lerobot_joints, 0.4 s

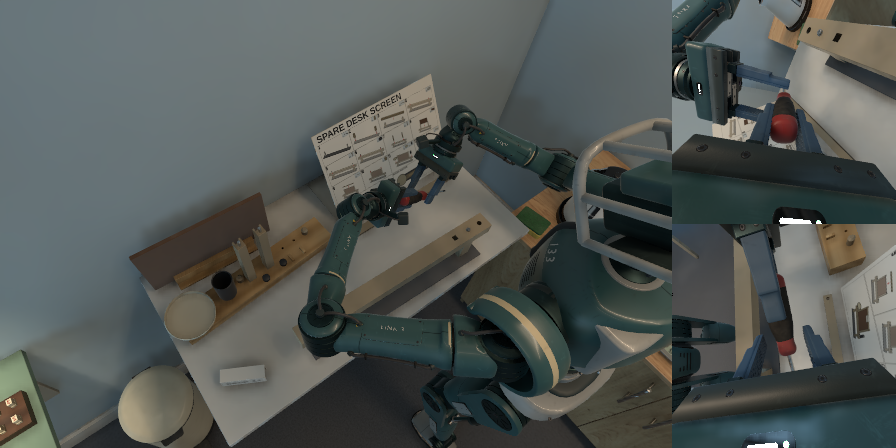R joints 52 14 -42 85 -102 94 141, 472 17 213, -17 59 -79, 98 9 -15, 52. L joints 77 49 -91 98 -46 42 31, 470 58 225, 1 -86 -51, -18 50 -85, 28. Torso joints 483. Base. Camera 22 588 1220, 42 -29 -86, -56 -83 0
{"right_j1.pos": 51.9, "right_j2.pos": 13.7, "right_j3.pos": -42.2, "right_j4.pos": 84.7, "right_j5.pos": -102.0, "right_j6.pos": 94.4, "right_j7.pos": 140.6, "right_grip.pos": 47, "left_j1.pos": 76.6, "left_j2.pos": 49.0, "left_j3.pos": -91.3, "left_j4.pos": 98.0, "left_j5.pos": -45.7, "left_j6.pos": 41.8, "left_j7.pos": 30.8, "left_grip.pos": 26, "t1.pos": 483.2, "forward.pos": 0.0, "left.pos": 0.0, "turn_left.pos": 0.0}

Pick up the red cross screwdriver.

{"right_j1.pos": 54.7, "right_j2.pos": 15.8, "right_j3.pos": -39.9, "right_j4.pos": 85.1, "right_j5.pos": -98.9, "right_j6.pos": 97.7, "right_j7.pos": 141.1, "right_grip.pos": 47, "left_j1.pos": 76.5, "left_j2.pos": 49.1, "left_j3.pos": -91.3, "left_j4.pos": 98.0, "left_j5.pos": -45.6, "left_j6.pos": 41.8, "left_j7.pos": 30.7, "left_grip.pos": 0, "t1.pos": 483.2, "forward.pos": 0.0, "left.pos": 0.3, "turn_left.pos": 0.0}
